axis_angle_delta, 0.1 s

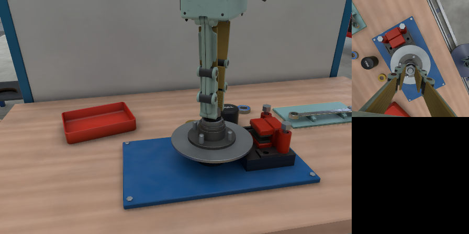R 652 -456 143, 0 0 -100, -81 58 0, 28. Camera 144 -305 372, 89 -14 -44, -16 -99 -3

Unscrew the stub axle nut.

position: -0.1 -0.1 0.0; rotation: -0.01 0.01 1.00 21.1; gripper: 0.0
